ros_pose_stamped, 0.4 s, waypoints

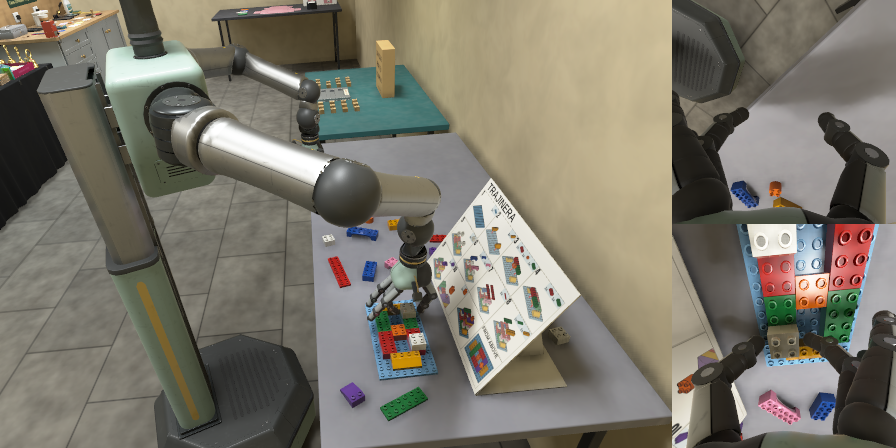R 454 -404 794, -3 0 -100, -94 33 3, 42, tips 0 -31 145, 23 93 137, 0 29 146, -23 90 139. L 475 259 820, 0 1 -100, 92 39 0, 76, tips 0 48 145, 23 -102 129, 0 -46 146, -23 -101 131. Base. Camera 38 -1030 1558, 30 77 -57, 91 -40 -6
right_pose: {position: {x: 0.4545, y: -0.4042, z: 0.7939}, orientation: {x: 0.578, y: -0.816, z: -0.012, w: 0.013}}
right_gripper: {position: 0.0418}
right_thumb: {thumb_x: 0.0000, thumb_y: -0.0308, thumb_z: 0.1445}
right_index: {index_x: 0.0230, index_y: 0.0928, index_z: 0.1372}
right_middle: {middle_x: 0.0000, middle_y: 0.0288, middle_z: 0.1459}
right_ring: {ring_x: -0.0230, ring_y: 0.0896, ring_z: 0.1387}
left_pose: {position: {x: 0.4755, y: 0.2591, z: 0.8201}, orientation: {x: -0.550, y: -0.835, z: -0.004, w: 0.002}}
left_gripper: {position: 0.0762}
left_thumb: {thumb_x: 0.0000, thumb_y: 0.0476, thumb_z: 0.1445}
left_index: {index_x: 0.0230, index_y: -0.1023, index_z: 0.1292}
left_middle: {middle_x: 0.0000, middle_y: -0.0463, middle_z: 0.1462}
left_ring: {ring_x: -0.0230, ring_y: -0.1005, ring_z: 0.1311}
base: {forward: 0.0000, left: 0.0000, turn_left: 0.000}

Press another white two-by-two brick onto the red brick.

right_pose: {position: {x: 0.4541, y: -0.3992, z: 0.8225}, orientation: {x: 0.582, y: -0.813, z: -0.012, w: 0.013}}
right_gripper: {position: 0.0457}
right_thumb: {thumb_x: 0.0000, thumb_y: -0.0324, thumb_z: 0.1446}
right_index: {index_x: 0.0230, index_y: 0.1020, index_z: 0.1293}
right_middle: {middle_x: 0.0000, middle_y: 0.0311, middle_z: 0.1463}
right_ring: {ring_x: -0.0230, ring_y: 0.1020, ring_z: 0.1294}
left_pose: {position: {x: 0.4755, y: 0.2592, z: 0.8198}, orientation: {x: -0.550, y: -0.835, z: -0.004, w: 0.002}}
left_thumb: {thumb_x: 0.0000, thumb_y: 0.0478, thumb_z: 0.1445}
left_index: {index_x: 0.0230, index_y: -0.1018, index_z: 0.1298}
left_middle: {middle_x: 0.0000, middle_y: -0.0467, middle_z: 0.1462}
left_ring: {ring_x: -0.0230, ring_y: -0.1036, ring_z: 0.1280}
base: {forward: 0.0002, left: -0.0002, turn_left: 0.000}
